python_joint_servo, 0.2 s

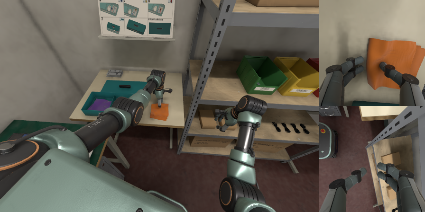R joints 27 -9 88 4 -102 -6, 594 -133 896, 21 21 -95, 96 15 25, 24, tips 0 -21 146, 12 20 146, -12 20 147. L joints 53 1 32 4 -83 19, 667 242 822, 3 -5 -100, -93 -36 -1, 35, tips 0 26 144, 12 -27 146, -12 -26 146. Torso joints 733. Base. Head 22 50. Camera 127 30 1490, 59 24 -77, 37 -93 0
right.servo_j([0.477, -0.152, 1.532, 0.063, -1.780, -0.104])
right.gripper.move(0.024)
right.move_thumb(0.000, -0.021, 0.146)
right.move_index(0.012, 0.020, 0.146)
right.move_middle(-0.012, 0.020, 0.147)
left.servo_j([0.933, 0.025, 0.551, 0.065, -1.455, 0.336])
left.gripper.move(0.035)
left.move_thumb(0.000, 0.026, 0.144)
left.move_index(0.012, -0.027, 0.146)
left.move_middle(-0.012, -0.026, 0.146)
torso.move(0.733)
base.move(0.000, 0.000, 0.000)
head.move(0.383, 0.872)

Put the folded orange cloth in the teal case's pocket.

right.servo_j([0.479, -0.153, 1.527, 0.063, -1.779, -0.104])
right.move_thumb(0.000, -0.022, 0.145)
right.move_index(0.012, 0.021, 0.147)
left.servo_j([0.965, 0.028, 0.461, 0.071, -1.397, 0.326])
left.gripper.move(0.029)
left.move_thumb(0.000, 0.022, 0.143)
left.move_index(0.012, -0.023, 0.145)
left.move_middle(-0.012, -0.022, 0.145)
